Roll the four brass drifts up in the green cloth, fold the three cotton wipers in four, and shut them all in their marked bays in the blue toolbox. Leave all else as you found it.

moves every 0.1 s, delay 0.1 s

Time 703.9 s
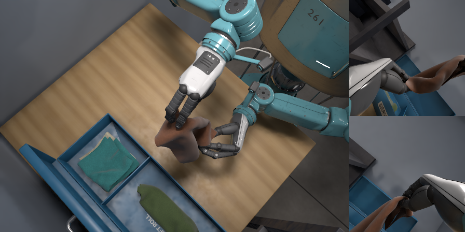C574 R504635287464575445451434443000t515538625i521552626m503551626e498644385 L521678283403484484483507598000t514460625i522449626m504451625e631688296

R486516511500498494500 L502491498496510501500
R487515509500498495500 L502491499496510500500
R488514508499498495500 L502492499496510500500
R489514507499498494500 L503492498495510500500e513496485
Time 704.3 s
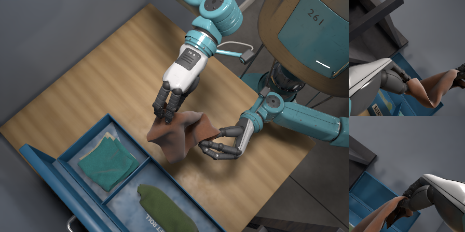C574 R499642291472577443447438442000t515538625i521552626m503551626e497647395 L522674283401483499497513599000t514460625i522450626m504451626e636687289

R490515506499497494500 L503492498495511499500
R490514505499497493500 L504491497495512499500
R490515505499497492500 L505489496494513499500
R490516505498496492500 L506489496493514498500
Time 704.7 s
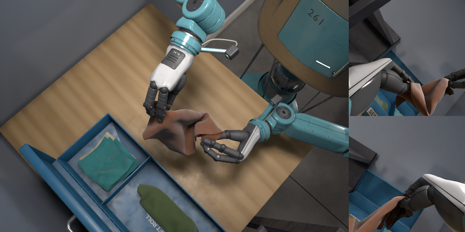C574 R495648293482579441444443440000t515538625i521552626m503551626e497649403 L524670282403485517514521597000t513460625i522450626m504450626e642683280

R490516504498496492500 L506489496493515498500
R491515504498496492500 L506490495493514499500
R491514503498497493500e500498514 L505491495494513499500
R492512502498497494500 L505492496495511499500
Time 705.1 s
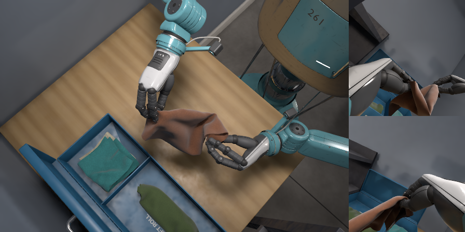C574 R492655295495578438441448439000t515538625i521552626m503551626e497649410 L526666281408490538534529589000t513460625i522450626m504450626e647676270

R493510502498497494500 L504492497495509499500
R496508502 L503495498496507499500
R497505502499499497500 L502497498498505500500
hold
